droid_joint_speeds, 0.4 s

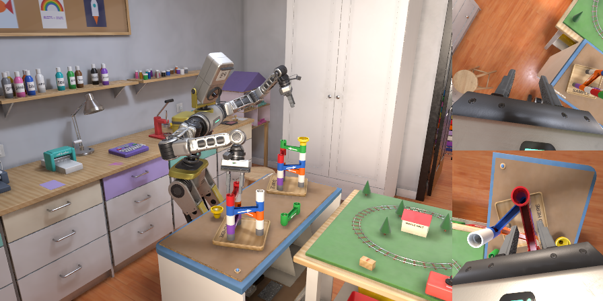R joints 70 88 -59 98 -109 104 93, 361 -560 202, 1 -33 -94, -100 -4 0, 38. L joints 104 55 -63 91 -99 115 34, 481 338 382, 36 10 -93, 5 -99 -9, 50. Torso joints 385. Base. Camera 699 -1779 780, -28 91 -31, 96 28 -2

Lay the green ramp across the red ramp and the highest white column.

[0.25, -0.35, -0.07, -0.26, 0.05, 0.05, -0.92, 0.65, -0.01, 0.01, 0.00, 0.01, 0.00, -0.01, 0.01, 0.54, 0.004, 0.000, 0.000, 0.000]
